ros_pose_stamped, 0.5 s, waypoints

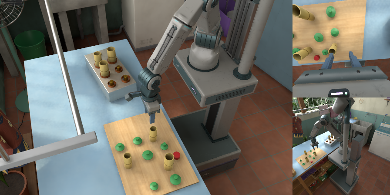R 438 233 944, -1 0 -100, 0 -100 0, 50. Base. Camera 712 947 1896, -23 -63 -74, -94 34 0
pose: {position: {x: 0.4382, y: 0.2330, z: 0.9435}, orientation: {x: 1.000, y: 0.000, z: -0.004, w: 0.001}}
gripper: {position: 0.0499}
base: {forward: 0.0000, left: 0.0000, turn_left: 0.000}

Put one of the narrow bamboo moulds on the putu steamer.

pose: {position: {x: 0.4345, y: 0.2710, z: 0.9183}, orientation: {x: 1.000, y: 0.001, z: -0.005, w: -0.002}}
base: {forward: 0.0000, left: 0.0000, turn_left: 0.001}
